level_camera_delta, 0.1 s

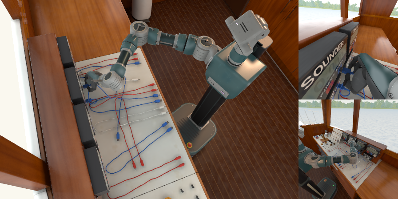R -240 989 572, -49 85 -19, -40 -3 91, 5, tips 17 33 106, 18 60 108, 7 45 63, -10 43 56, -22 42 51. Base. Camera 1985, 7 89 46, 100 -8 0

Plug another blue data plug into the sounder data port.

R498500499500500500495t501506497i502493496m500500501r500500500l500500500 B500500500
